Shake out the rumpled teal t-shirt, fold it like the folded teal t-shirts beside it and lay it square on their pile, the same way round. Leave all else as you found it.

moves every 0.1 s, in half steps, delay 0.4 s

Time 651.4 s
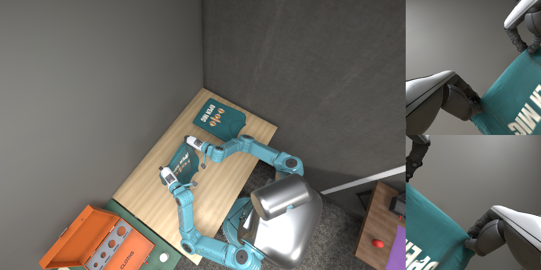C565 R473759363452580535435440547000t514533624i521548625m504547626e561779368 L446759323461581544553559439001t515468624i521452625m504451626e482788237

R500458500e503466480 L498460500e510458498
R500462500e503468480 L498462500e510460498
R500462500e501470478 L500460500e510460500
R500462502e501472474 L500462500e510460500
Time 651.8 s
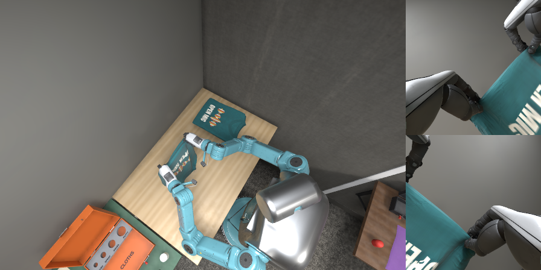C565 R473751363452580535435440547000t514533624i521548625m504547626e563772364 L446751323461581544553559439001t515468624i521452625m504451626e485778237

R500468502e503474474 L500468500e512464499
R498480500500500500500e505482474 L498480500e514472497
Re501496476 Le510488498
hold
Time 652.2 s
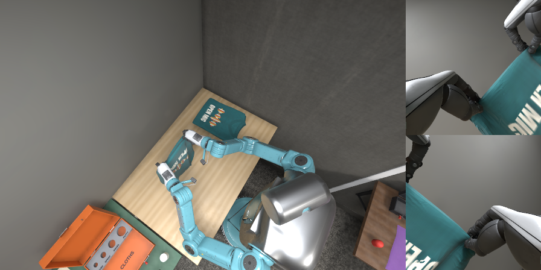C565 R473742363452580535435440547000t514533624i521548625m504547626e563765359 L446742323461581544553559439001t515468624i521452625m504451626e487769237

hold
hold
hold
R502498500500500500500
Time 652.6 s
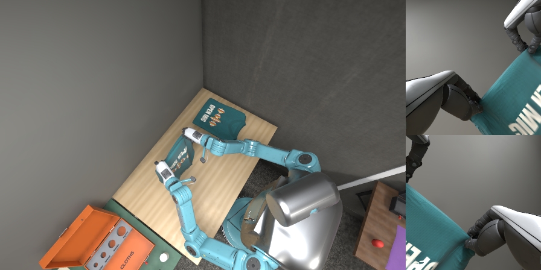C565 R473737363452580535435441547000t514533624i521548625m504547626e564761354 L445737323461581544553559439001t515468624i521452625m504451626e489763237

hold
hold
hold
hold
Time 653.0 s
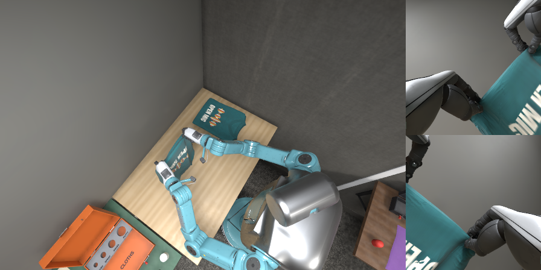C565 R473738364452580535435441547000t514533624i521548625m504547626e564762354 L445738323461581544553559439001t515468624i521452625m504451626e489764237

hold
hold
hold
hold
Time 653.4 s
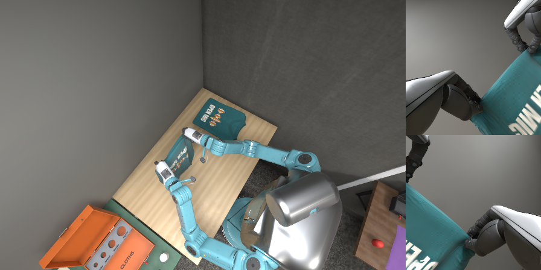C565 R473738364452581535435441548000t514533624i521548625m504547626e564762354 L445738323461581544553559439001t515468624i521452625m504451626e489764237

hold
hold
Ri496472483
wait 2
R509498514e511496521 L513498513
R519496529502498502500e526492541 L525496527502498502500
R522494537e534490550 L530494535e505496522
R522494537502496504500e532494540 L530494533504498502500e497488514
R520494535 L529494529504496502500e499490514
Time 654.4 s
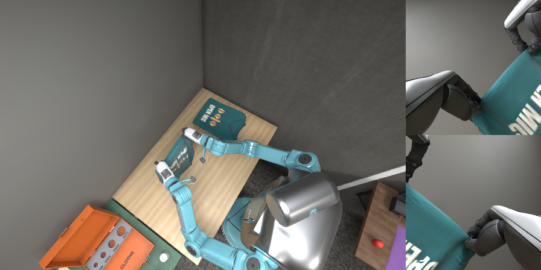C565 R473738364452581535435441548000t514533624i521548625m504547626e564762354 L445738323461581544553559439001t515468624i521452625m504451626e489764237

R522494535502498502500 L529494529e499488516
R524494537502498502500 L531494531502498502500e495484514
R522496537502498502500 L529494531502498504500e491480512
R520496535502498504500 L529496531504498502500e491480514
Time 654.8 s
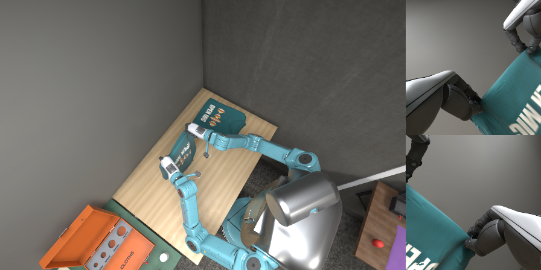C565 R477737371450579535435439546000t514533624i521548625m504547626e570760362 L451737330460580545553560441001t515468624i521452625m504451626e490763241

R522494535502498504500 L529494531504498502500e493478516
R522494535502496502500 L529494531502498502500e495476518
R522494535502496502500 L531494531502496502500e503482522
R522496535502498504500 L531496531504496502500
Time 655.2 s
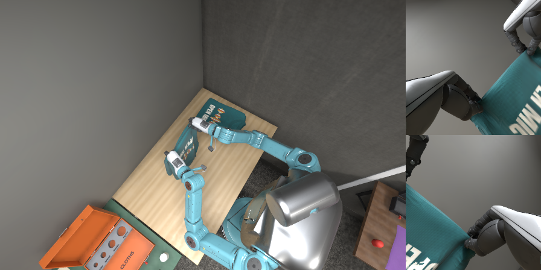C565 R481736378448578535435438544000t514533624i521548625m504547626e576761367 L457736337457578545553562443001t515468624i521452625m504451626e489759244

R522496537502498504500 L529496531504498502500
R522496537502498502500 L529494531502498502500
R522496535502498502500 L529494531502498504500
R522494535502498504500 L529494529502498504500
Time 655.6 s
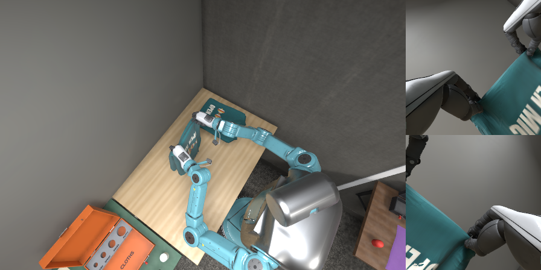C565 R486735386446577535436436542000t514533624i521548625m504547626e582761371 L463734343455577546554564445001t515468624i521452625m504451626e489755248

R522494537502498504500 L531496529504498502500
R522496537502498502500 L531496531504498502500
R522496535502498502500 L531496531502498502500e509480526
R522494537502498502500 L529494531502496502500e501468524
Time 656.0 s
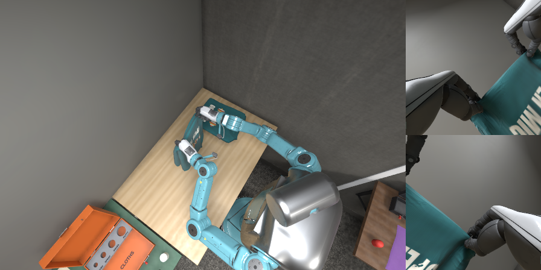C565 R491734395443575535437434539000t514533624i521548625m504548626e590761376 L470733351452575546553567448001t515468624i521452625m504451626e493754257

R520494533502498502500 L525494529504496502500e499468522
R513496521502498502500 L517496519e499480512
Le500492504
hold
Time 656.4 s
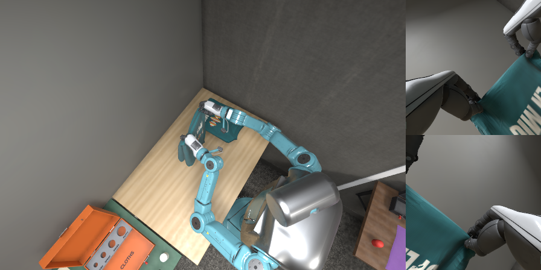C565 R495733401441573535437432538000t514533624i521548625m504548626e595761378 L475733357450573547553568450001t515468624i521452625m504451626e496752261

hold
hold
hold
hold
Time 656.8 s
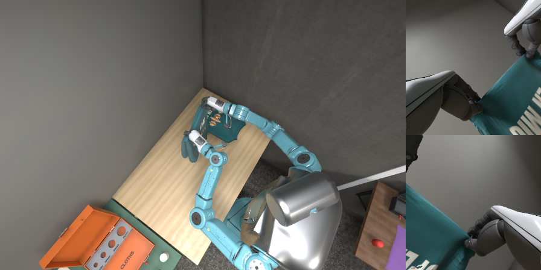C565 R498732406440572535437431536000t514533624i521548625m504548626e599760380 L479732361449572547553570452001t515468624i521452625m504451626e496748264

Re485516485
Re465534468
Re456540456
Re452536452
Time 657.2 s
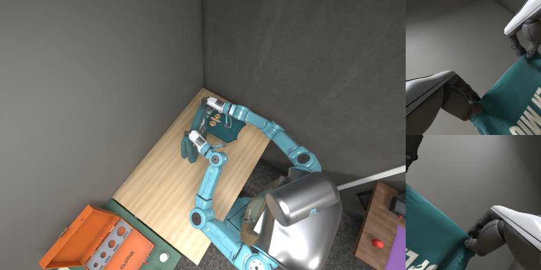C565 R498732406440572535437431536000t514533624i521548625m504548626e599760380 L479732361449572547553570452001t515468624i521452625m504451626e496748264

Re450530450
Re448526448
Re454520452
hold
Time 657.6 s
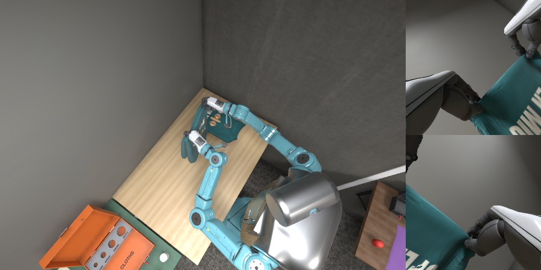C565 R498732406440572534437431536000t514533624i521548625m504548626e593765374 L479732361449572547553569452001t515468624i521452625m504451626e496748264

hold
hold
Li496528483
hold
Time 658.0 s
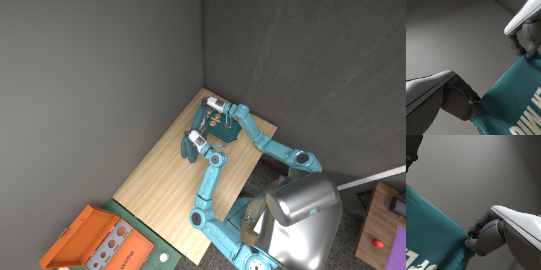C565 R498732406440572534437431536000t514533624i521548625m504548626e583771363 L479732361449572547553569452001t515468624i521452625m504451626e496748264

hold
R500500500
B499499499
B494493497
B486485493
B477476489
B470468485
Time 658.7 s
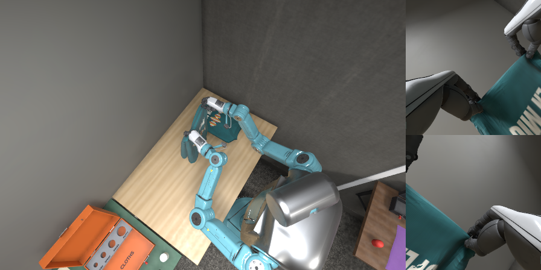C565 R498732406440572535437431536000t514533624i521548625m504548626e582771363 L479732361449572547553570452001t515468624i521452625m504451626e496748264

B464462482
B460458480
B458456479
B457455479
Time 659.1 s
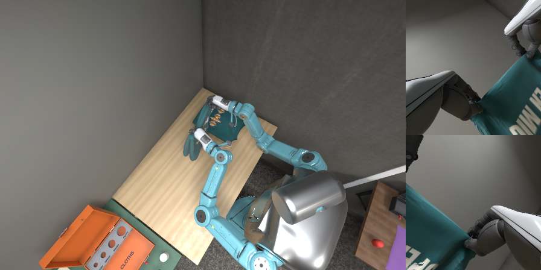C565 R508732410441572536438431538000t514533624i521548625m504548626e592771365 L488732365450572548553569451001t515468624i521452625m504451626e504748268

B458456479
B461458480
B465462483
B470469486
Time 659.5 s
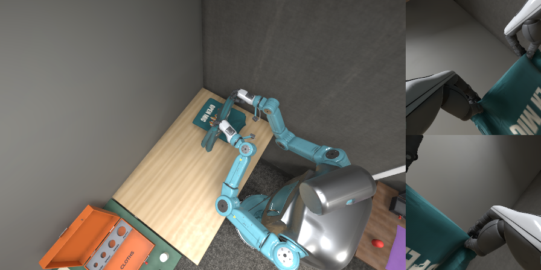C565 R543732420443572539441431541000t514533624i521548625m504548626e624771370 L520732377453572551549569448001t515468624i521452625m504451626e530748279

B477476488
B485484492
B493492496
hold
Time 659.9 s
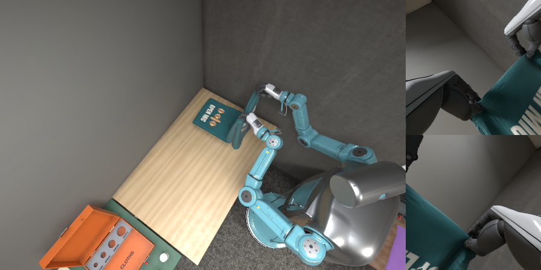C565 R582732429446572543444431545000t514533623i521548625m504548626e661771373 L557732387456572554546570445001t515468624i521452625m504451626e561748289

hold
hold
hold
hold
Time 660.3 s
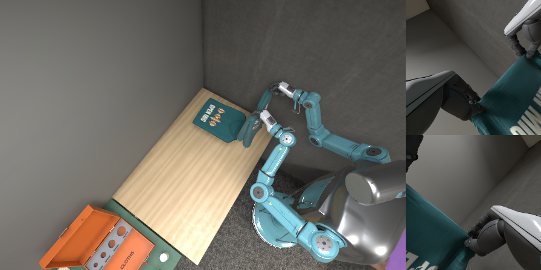C565 R594732431447572544445431546000t514533623i521548625m504548626e669771374 L568732390457572555544570444001t515468624i521452625m504451626e568748291

hold
hold
hold
hold
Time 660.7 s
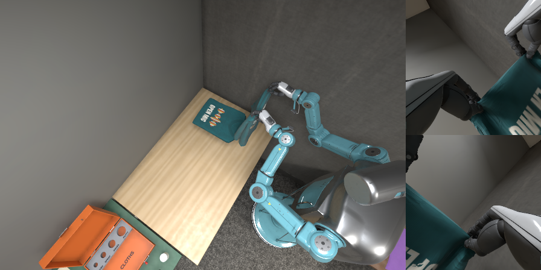C565 R593732431447572544444431546000t514533623i521548625m504548626e669771374 L567732390458572555545570444001t515468624i521452625m504451626e567748291

hold
hold
hold
hold
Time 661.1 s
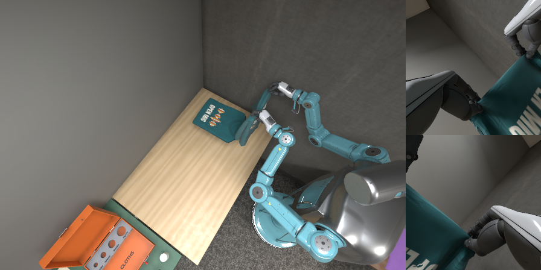C565 R593732431447572544444431546000t514533623i521548625m504548626e669771374 L567732390458572555545570444001t515468624i521452625m504451626e568748291

hold
hold
hold
hold
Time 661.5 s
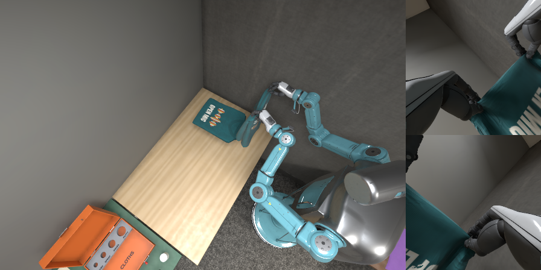C565 R593732431447572544444431546000t514533623i521548625m504548626e669771374 L567732390458572555545570444001t515468624i521452625m504451626e568748291

hold
hold
hold
hold
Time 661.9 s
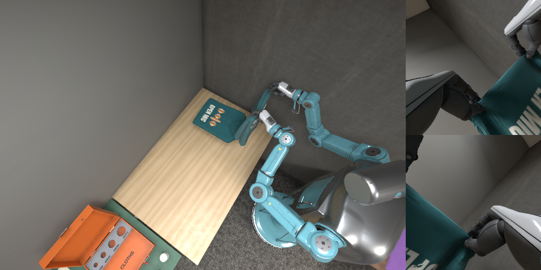C565 R593732431447572544444431546000t514533623i521548625m504548626e669771374 L567732390458572555545570444001t515468624i521452625m504451626e568748291

R504512498 L504512498e492496496
R506524496498500498500 L506526496498500500500e488494493
R508530496 L506530496496500498500e492500494
R508530496498500498500 L508530496e498508496
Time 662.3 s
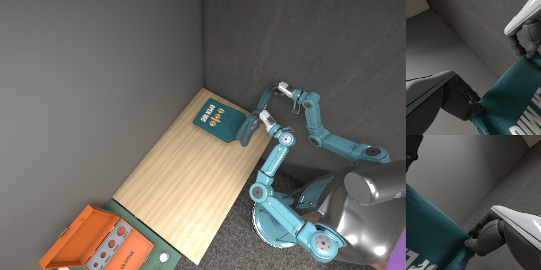C565 R593732431447572544444431546000t514533623i521548625m504548626e669771374 L567732390458572555545570444001t515468624i521452625m504451626e568748291

R508530496 L508530496498500498500
R506530496498502498500 L504530496496500498500
R500528500 L498528500
R494524506498500498500 L492526506498500498500
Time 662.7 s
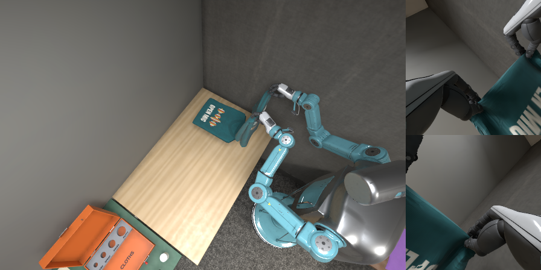C565 R594736430448573544444432547000t514533623i521548625m504548626e671773372 L568736389458573554545568443001t515468624i521452625m504451626e566747290

R490524508498500496500 L490524508498500498500
R488526507 L490524508496500498500
R488526507498500498500 L488526507
R488524507 L488524507498500498500
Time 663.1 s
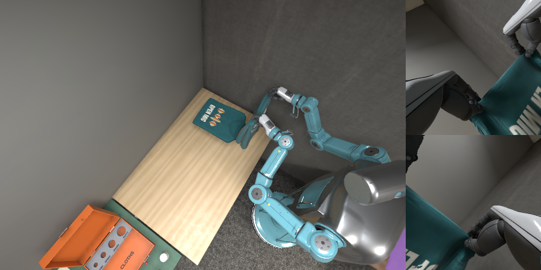C565 R596743429449574543443433548000t514533623i521548625m504548626e673777370 L569743389459575553546567441001t515468624i521452625m504451626e566750289

R483522511498500498500 L481524511
R477524515 L477522515
R475522517 L475524517498500500500
R475524517498500498500 L475524517
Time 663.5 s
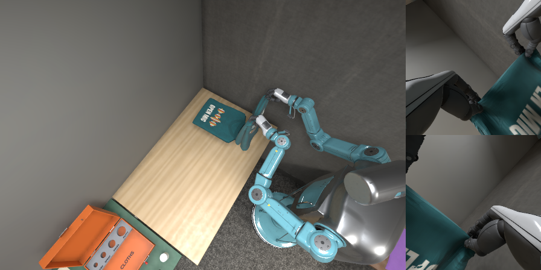C565 R593748431451576542442435549000t514533623i521548625m504548626e673777369 L567748391460576551547565440001t515468624i521452625m504451626e567752289

R475524517 L475522517498502498500
R475522517 L473522517
R473522517 L473524517498500498500
R473524517498500498500e492488510 L475524515e502492504
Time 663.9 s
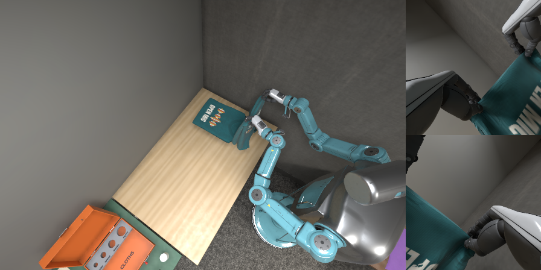C565 R589753434451577541441436549000t514533623i521548625m504548626e671777369 L562753393461577550548564439001t515468624i521452625m504451626e567753288

R475524517e499484516 L475524517e500490504
R477522519e497484514 L475522517498500500500e498486506
R475524519 L475522517e496480508
R475522517498500498500 L475524517e494476508
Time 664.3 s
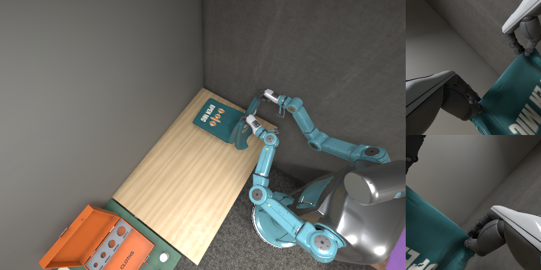C565 R583758438452578540440437550000t514533623i521548625m504548626e669775369 L556759397462578549548562438001t515468624i521452625m504451626e568753289

R473524515 L473524517498500498500e498476508
R473522517 L473522515e502478510
R475524517e488482509 L475524515e503480512
R477524517e493480516 L475524515e507480512
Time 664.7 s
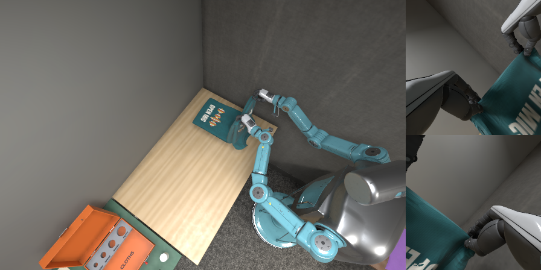C565 R578764441453579540440438551000t514533623i521548625m504548626e667772372 L551764401462579548549561438001t515468624i521452625m504451626e568750290

R477526517e491482512 L475524515e511482515
R477524515 L477522517e517484517
R477522515 L477524515e523486521
R475522515 L475522517e533490524
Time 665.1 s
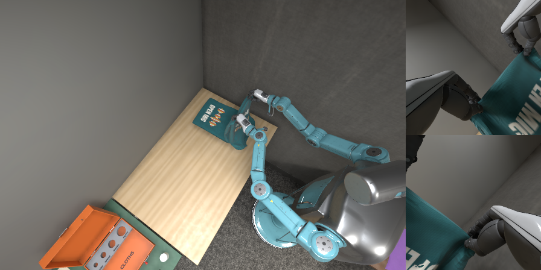C565 R572769445454580539439440551000t514533624i521548625m504548626e663768373 L546769404463580547549560437001t515468624i521452625m504451626e568745293

R475524517 L475524517
R479524515 L477524515
R488514509 L488514507
hold
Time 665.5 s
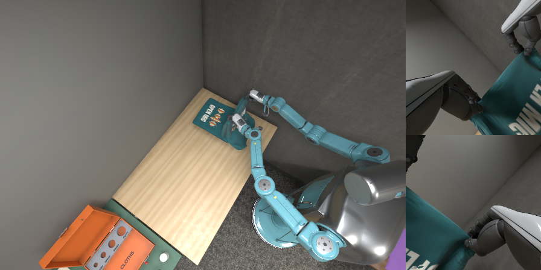C565 R567774448454580539439440551000t514533624i521548625m504548626e660764375 L540774408463580547549560437001t515468624i521452625m504451626e572741297

L498500498
hold
hold
hold
